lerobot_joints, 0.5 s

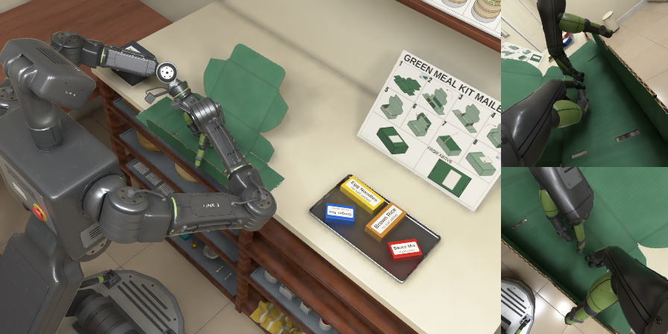R joints 66 27 -69 108 55 -96 60, 437 -56 884, -31 -6 -95, 93 18 -32, 96, tips 15 -14 122, 21 106 124, 5 98 126, -12 107 121, -28 104 102. L joints 79 37 -97 85 122 -42 -57, 497 50 848, 1 -18 -98, -10 98 -18, 0, tips 33 -78 95, 29 -110 121, 5 -41 64, -10 -38 59, -22 -38 55. Torso joints 387. Base. Camera -288 -831 2084, 50 42 -76, 68 -73 5
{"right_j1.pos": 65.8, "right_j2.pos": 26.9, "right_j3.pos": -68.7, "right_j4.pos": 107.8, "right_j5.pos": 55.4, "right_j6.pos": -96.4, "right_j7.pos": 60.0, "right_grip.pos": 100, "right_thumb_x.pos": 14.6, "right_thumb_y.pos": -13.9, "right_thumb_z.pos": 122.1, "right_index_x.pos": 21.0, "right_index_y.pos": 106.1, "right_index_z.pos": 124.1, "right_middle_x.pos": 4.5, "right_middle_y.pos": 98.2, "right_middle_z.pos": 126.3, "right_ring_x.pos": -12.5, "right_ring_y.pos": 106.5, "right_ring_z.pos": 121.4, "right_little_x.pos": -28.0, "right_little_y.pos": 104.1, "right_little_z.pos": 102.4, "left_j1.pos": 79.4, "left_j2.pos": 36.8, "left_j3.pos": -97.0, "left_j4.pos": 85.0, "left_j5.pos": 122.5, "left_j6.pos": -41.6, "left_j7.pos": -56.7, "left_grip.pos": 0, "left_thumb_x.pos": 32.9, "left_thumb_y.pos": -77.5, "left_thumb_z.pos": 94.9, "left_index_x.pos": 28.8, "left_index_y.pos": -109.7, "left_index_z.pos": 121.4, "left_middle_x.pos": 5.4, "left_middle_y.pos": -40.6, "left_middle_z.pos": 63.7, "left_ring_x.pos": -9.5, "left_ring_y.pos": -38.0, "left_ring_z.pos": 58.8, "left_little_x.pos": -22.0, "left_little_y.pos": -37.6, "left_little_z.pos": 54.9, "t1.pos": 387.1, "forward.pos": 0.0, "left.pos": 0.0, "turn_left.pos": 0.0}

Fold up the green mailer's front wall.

{"right_j1.pos": 65.3, "right_j2.pos": 26.8, "right_j3.pos": -69.0, "right_j4.pos": 107.0, "right_j5.pos": 56.0, "right_j6.pos": -96.4, "right_j7.pos": 59.6, "right_grip.pos": 99, "right_thumb_x.pos": 15.9, "right_thumb_y.pos": -4.4, "right_thumb_z.pos": 125.1, "right_index_x.pos": 21.0, "right_index_y.pos": 106.2, "right_index_z.pos": 124.1, "right_middle_x.pos": 3.5, "right_middle_y.pos": 105.3, "right_middle_z.pos": 126.0, "right_ring_x.pos": -12.6, "right_ring_y.pos": 106.4, "right_ring_z.pos": 122.1, "right_little_x.pos": -27.9, "right_little_y.pos": 103.7, "right_little_z.pos": 102.5, "left_j1.pos": 79.7, "left_j2.pos": 36.0, "left_j3.pos": -98.6, "left_j4.pos": 84.6, "left_j5.pos": 120.9, "left_j6.pos": -42.1, "left_j7.pos": -56.0, "left_grip.pos": 0, "left_thumb_x.pos": 32.9, "left_thumb_y.pos": -77.4, "left_thumb_z.pos": 94.9, "left_index_x.pos": 29.0, "left_index_y.pos": -90.9, "left_index_z.pos": 125.6, "left_middle_x.pos": 5.4, "left_middle_y.pos": -40.5, "left_middle_z.pos": 64.0, "left_ring_x.pos": -9.5, "left_ring_y.pos": -38.0, "left_ring_z.pos": 58.7, "left_little_x.pos": -21.9, "left_little_y.pos": -37.3, "left_little_z.pos": 55.1, "t1.pos": 386.6, "forward.pos": 0.0, "left.pos": -0.1, "turn_left.pos": 0.0}
